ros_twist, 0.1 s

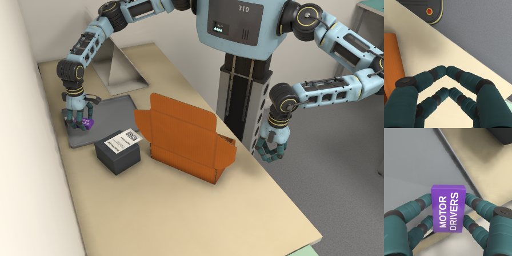R 511 -401 72, 1 -1 -100, 94 34 1, 38, tips 19 -26 131, 19 28 131, -19 27 131, -19 -27 131. L 359 274 131, 0 0 -100, -1 100 0, 0, tips 18 4 130, 19 -9 131, -19 -5 130, -19 8 130. Base. Camera 1128 409 858, -67 -36 -65, -50 86 3

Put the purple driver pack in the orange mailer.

right_twist: {linear: {x: -0.162, y: 0.101, z: 0.046}, angular: {x: -0.04, y: 0.02, z: 1.32}}
right_gripper: {position: 0.024}
right_thumb: {thumb_x: 0.000, thumb_y: 0.000, thumb_z: 0.000}
right_index: {index_x: 0.000, index_y: 0.000, index_z: 0.000}
right_middle: {middle_x: 0.000, middle_y: 0.006, middle_z: 0.011}
right_ring: {ring_x: 0.000, ring_y: 0.000, ring_z: 0.000}
left_twist: {linear: {x: 0.000, y: 0.000, z: 0.000}, angular: {x: 0.00, y: 0.00, z: 0.00}}
left_gripper: {position: 0.000}
left_thumb: {thumb_x: 0.000, thumb_y: 0.000, thumb_z: 0.000}
left_index: {index_x: 0.000, index_y: 0.000, index_z: 0.000}
left_middle: {middle_x: 0.000, middle_y: 0.000, middle_z: 0.000}
left_ring: {ring_x: 0.000, ring_y: 0.000, ring_z: 0.000}
cmd_vel: {linear: {x: 0.000, y: 0.000}, angular: {z: 0.00}}
